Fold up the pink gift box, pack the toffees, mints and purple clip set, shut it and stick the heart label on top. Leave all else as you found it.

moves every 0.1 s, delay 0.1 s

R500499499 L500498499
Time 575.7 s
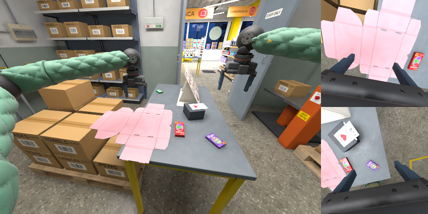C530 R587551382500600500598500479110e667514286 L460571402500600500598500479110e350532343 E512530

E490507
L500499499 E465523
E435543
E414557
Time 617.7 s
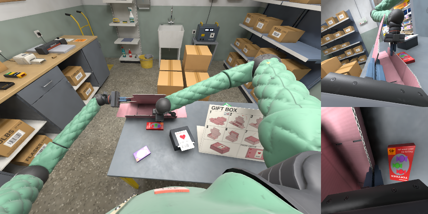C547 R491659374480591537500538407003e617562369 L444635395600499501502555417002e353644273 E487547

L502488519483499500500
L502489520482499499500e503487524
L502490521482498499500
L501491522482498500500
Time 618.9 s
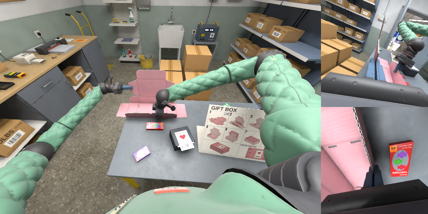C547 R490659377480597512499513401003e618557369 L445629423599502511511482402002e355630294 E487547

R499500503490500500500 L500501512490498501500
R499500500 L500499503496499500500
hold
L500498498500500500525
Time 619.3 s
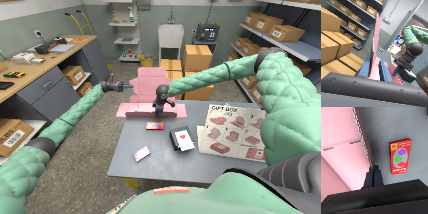C547 R490658378479598501499501400003e618555368 L445630428599504513514469406025e356627298 E487547

hold
hold
hold
L497498499
L486498499
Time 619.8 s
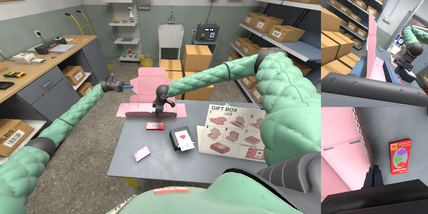C547 R490658378479598501499501400003e618555369 L445630428599504513514469406050e356627298 E487547

L473498499e497494502
R500500498499500500500 L466499499e495492501
L468498499e497494502
L479498498
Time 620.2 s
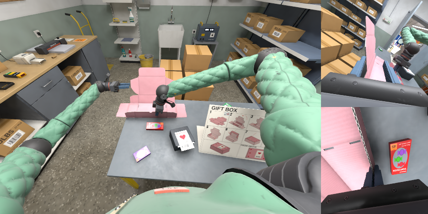C547 R490659378479598501499501400003e618555369 L435630428599504513514469406050e353625296 E487547

L493498499
hold
hold
hold
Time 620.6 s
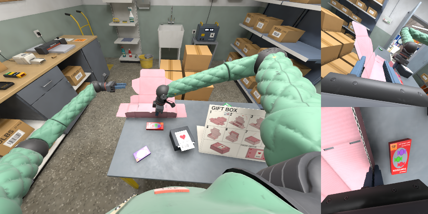C547 R490658378479598501499501400003e618555369 L430630428599504513514469406050e352624295 E487547

hold
L500497498
hold
hold
L501498499
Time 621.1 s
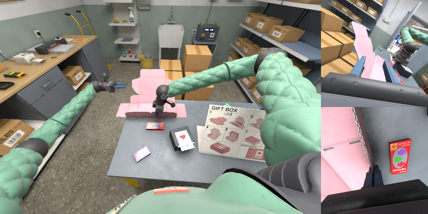C547 R490658378479598501499501400003e618555369 L430630427599504513514469406050e352624295 E487547

hold
hold
L490499479500500500484
L480499459500500501471
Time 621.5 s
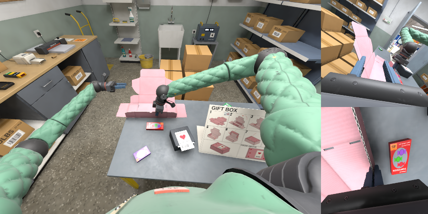C547 R490658378479598501499501400003e618555368 L430630426599504513514469406050e352624295 E487547

L479501450500500503500e471499462
L485502449499501505471e471493464
L495507452497501510500e473487470
L506512454495501515496e475481476
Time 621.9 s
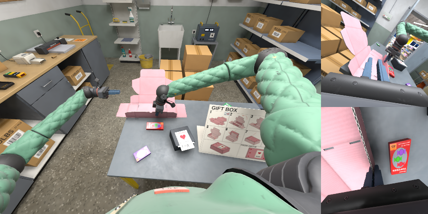C547 R491658378479598501499501400003e618555369 L423631406599511513516469406014e339623278 E487547

L512512459495501517500e479479484
L514513460494501518500e481477489
L515514462494501518500e484477493
L515513463495502517490e487477497
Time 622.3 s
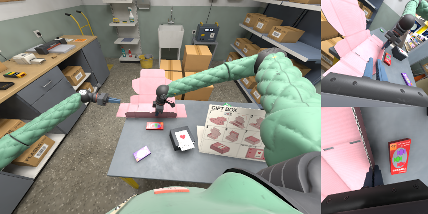C547 R490658378479598501499501400003e618555369 L428637388593536510523466409010e327614267 E487547

L515514463495502517500
L514515465494501517500
L514521472495501517500
L513526481496501515500
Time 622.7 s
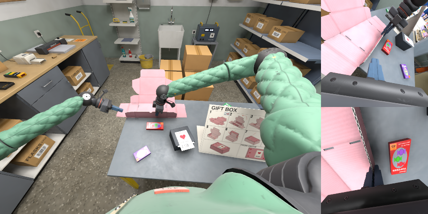C547 R490659379479598501499501400003e618555369 L434644373581559505531465411000e321604264 E487547

L513530490496501512500
L511531497496500509500e511506520
L506527506495497508500
L502519513493494507500
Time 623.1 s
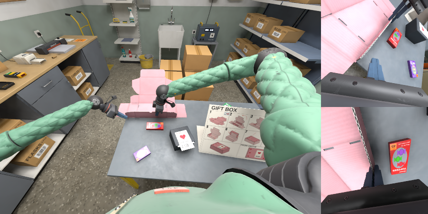C547 R490658379479598501499501400003e618555369 L438658370570572501536465414000e323604269 E487547

L500510519491490506500
L502502523490487504500
L505498524490485503500
L508499523490485503500
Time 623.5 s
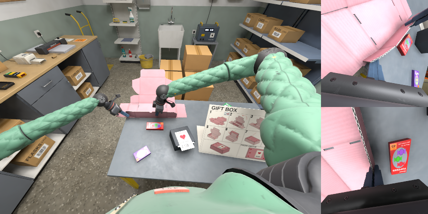C547 R490658378479598501499501400003e618555369 L439662379564577501552457426000e327604277 E487547

L509501521490485503500
L510503520490485503500
L513502518491484503500e515500524
L517500515491484502500e515499524
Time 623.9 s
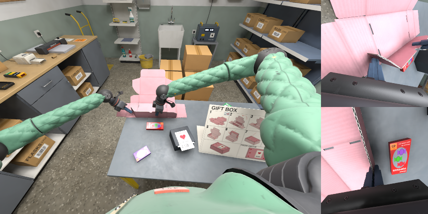C547 R490658378480598501499501400003e618555369 L443664388560580503569450447000e332604286 E487547

L521498513491484502500
L524497509491485502500
L524496503491484502500
L522497496492484502500
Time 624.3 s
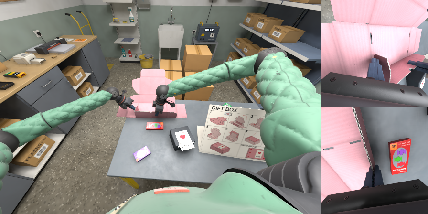C547 R490658378480598501499501400003e618555369 L452663393557582505580447472000e337603295 E487547

L520498489493485502500
L519498483493487501500
L516498480495492501500
L512499481
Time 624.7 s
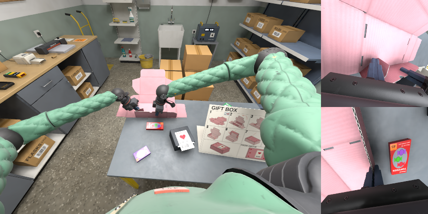C547 R490658378479598501499501400003e618555369 L460663388553584508585447495000e339603297 E487547

L506499488500499500500e501500501
L500499497
L491499512
L483499522
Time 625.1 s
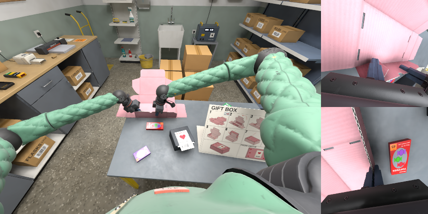C547 R490658378479598501499501400003e618555369 L461663386553585508585447497000e339603297 E487547

L474499518
L467499509
L461497505502502499500
L459493505505503498500e486496483
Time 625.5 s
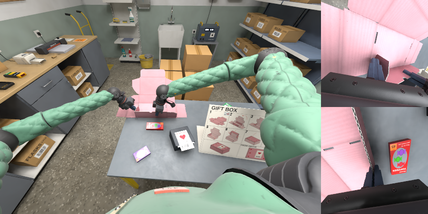C547 R490658378479598501499501400003e618555369 L449663392553584508585447497000e337602295 E487547

L458491507507504497500e486495483
L461491508507504497500
L475494505
hold
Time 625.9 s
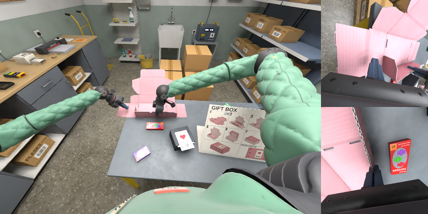C547 R491658378479598501499501400003e618555369 L432660396557581512582444487000e330599286 E487547

L500498500
hold
L500499502502501500500
L495503514508504498500
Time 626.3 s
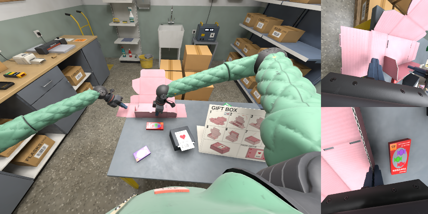C547 R490658378479598501499501400003e618555369 L432660396557581513582444487000e329599285 E487547

L491507529513506497500
L490508540515507496500
L494506547514507496500e523518521
L497502551511506496500e529515530
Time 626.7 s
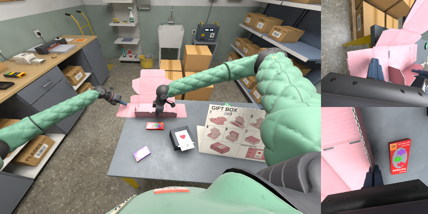C547 R491658378479598501499501400003e618555369 L428663410563575521577444469000e332604287 E487547

L503499551508505496500e534514536
L512499540505504497500e533511534
L521497526503502498500
L521490506502501499500
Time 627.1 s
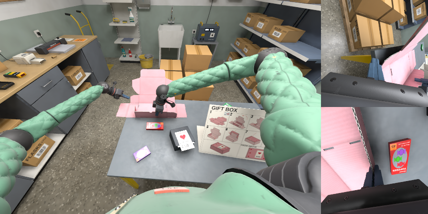C547 R490658378480598501499500400003e618555368 L431664429568569524571444458000e343609298 E487547

L517484488501500500500
L513480477500497502500
L514481472499495504500
L518484472498493506500
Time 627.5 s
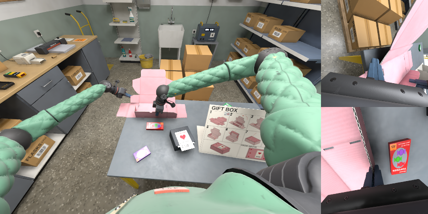C547 R491658378479598501499501400003e618555368 L438658424567570526573446459000e343608299 E487547

L523489474498491507500
L528495479497489508500e501486510
L532499483497487510500e509489518
L534504492496487510500e520496526
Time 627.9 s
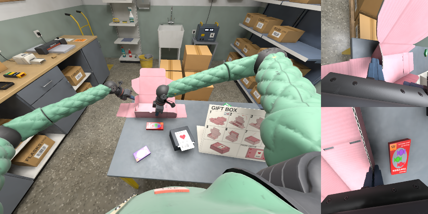C547 R491659378479598501499501400003e618555369 L448654415554578532584453473000e339601298 E487547

L534509500496488509500e527502530
L529509505498492507500
L523508507498494505500
L518507509499496504500
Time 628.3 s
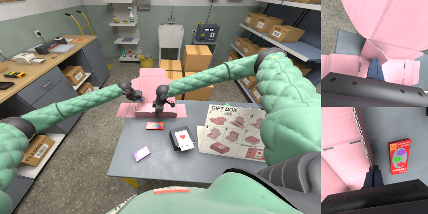C547 R490658378480598501499500400003e618555369 L461658415538585536592464488000e346600308 E487547

L517506508499497503500
L510504505
L501499500
L485494493496501497500
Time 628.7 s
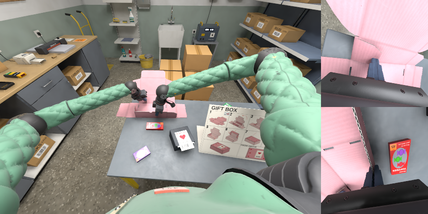C547 R490658378480598501499500400003e617555369 L467660418534587536594467492000e354601314 E487547

L472490489492502495500
L465488492491503493500e483492488
L463488497490503493500
L461491499491503493500
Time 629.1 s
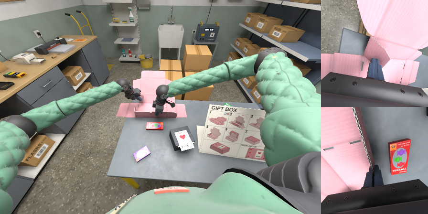C547 R490658378479598501499501400003e618555369 L455657415542587525591459493000e348599310 E487547

L462493495493503492500
L460496484495502491500
L461498473498502491500
L461500470499501492500e476505464
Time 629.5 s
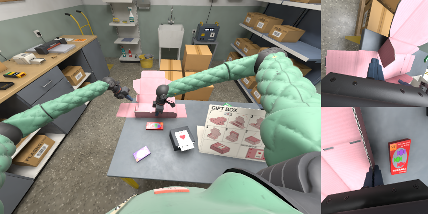C547 R490658378479598501499500400003e618555368 L438655411553584515585447495000e339598300 E487547

L460500470499501492500e477503464
L460501472499501491500e480505464
L459504472499501491500
L459505473499501492500
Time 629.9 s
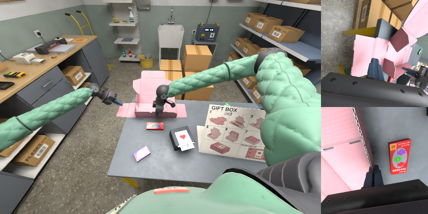C547 R491658378479598501499501400003e618555369 L421656399563576514577437494000e328600282 E487547

L462508475499501492500
L474518481
L489526488500500498500
L498519494e505509503
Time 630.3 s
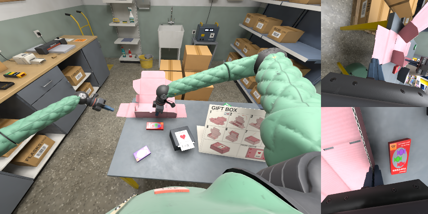C547 R491658379479598501499501400003e619556369 L407662390570570512571430494000e322602268 E487547

L501506498e504503506
hold
hold
R501492500
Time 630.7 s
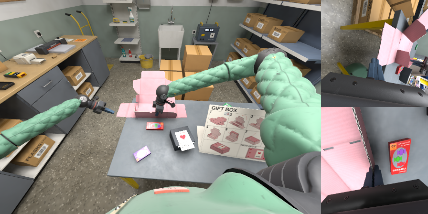C547 R491659378479598501499501400003e618556369 L407666389570570512571430494000e322604266 E487547

R501485502
R501482502
R501482502500501500500 L503498499
R501489501 L511498498
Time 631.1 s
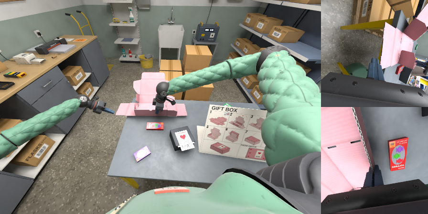C547 R491653379480598501499501400003e619553368 L407666389570570512571430494000e322604266 E487547

R501496499 L521498497
L525495497
R501499499 L525491498
L522484499
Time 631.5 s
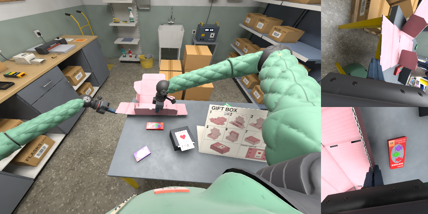C547 R491651379479598501498501400003e620552368 L414665388570570513571430494000e323604268 E487547

R500500499 L519479500500502500500
R498502499 L517479501503506502500e506495519
R499505499 L516481503507510505500
R499506499 L515483503508511506500
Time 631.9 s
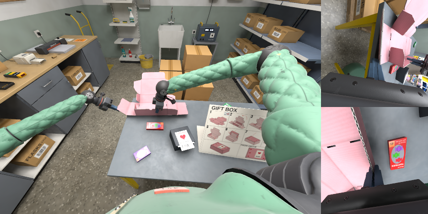C547 R491652380480598501498501400003e619552368 L421657389569571511572432488000e323602271 E487547

R500506498 L515484503508512506500
R499506498 L515486503508513506500
R500506498e495503503 L514486503508513507500
R500506498499499500500 L513487503508512508500
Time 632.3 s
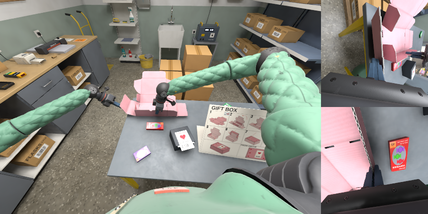C547 R491655379479598501497501400003e619554368 L427651390564576508574441467000e325600277 E487547

R500506498 L512488504507512507500
R500507498 L513488504507512507500
R500506498 L512488504507512508500
R500504498 L513489503506514509500
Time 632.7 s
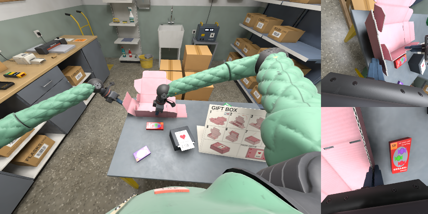C547 R491658379479598501497501400003e619555368 L432646392556582506572454448000e327597284 E487547

L512489503505515510500
L512490504505515510500e514487528
L512490504505515510510e515487528
L509488504504515511507
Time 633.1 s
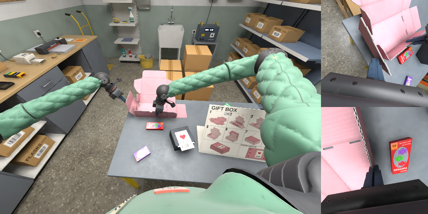C547 R490658379479598501497501400003e618556369 L436642394545589501564469430000e331592294 E487547

L507486504504516511510
L504484504505516510500
L501483505505515510513
L500482505504515510500
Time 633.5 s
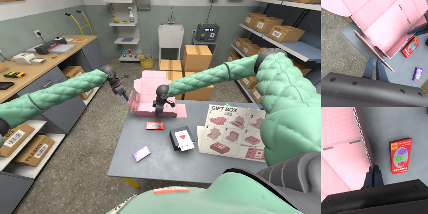C547 R490658379479598501498501400003e618556369 L439637396530596499549483415017e336586303 E487547

L501483506504515510514
L503489508504516510500
L508495512503516509526
L515506520502516508500
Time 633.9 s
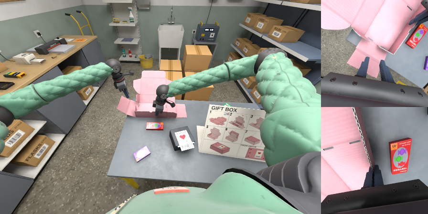C547 R490658379479598501498501400003e618556369 L440631400515599499529495404040e341579311 E487547

L521516526502517508533e536499534
L524521529502517508500e540500535
L523519527502516508500
L515512516501510505500
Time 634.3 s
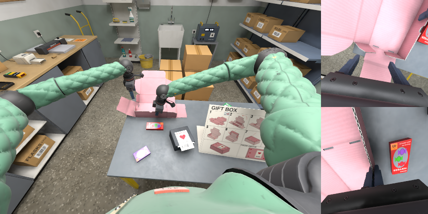C547 R490658379479598501498500400003e618555369 L449638411503600499504499400084e353577323 E487547

hold
hold
L498498498
hold
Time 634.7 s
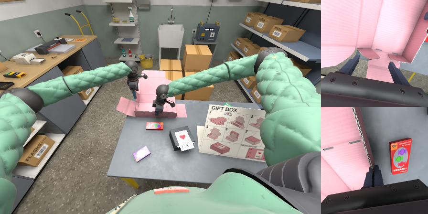C547 R490658378479598501498501400003e618555368 L451640414500600500499500400084e359577327 E487547

hold
hold
L499500499
hold
hold
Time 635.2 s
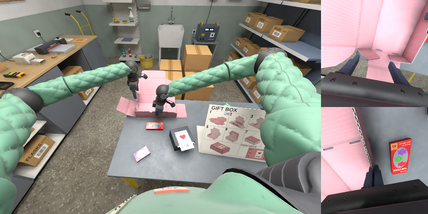C547 R490658378479598501498501400003e618555368 L451641414500600500499500400084e359577327 E487547

hold
L500511500500501500500
L501522501
L501524499
L500517496
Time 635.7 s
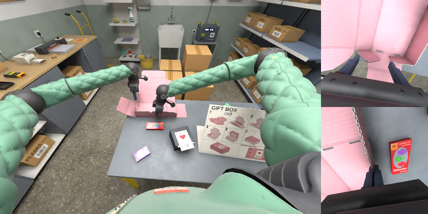C547 R490658379479598501498501400003e618555369 L451646415500600499498499400084e360580328 E487547

L500509490
L499503484
L499503481
L499504480e496503496
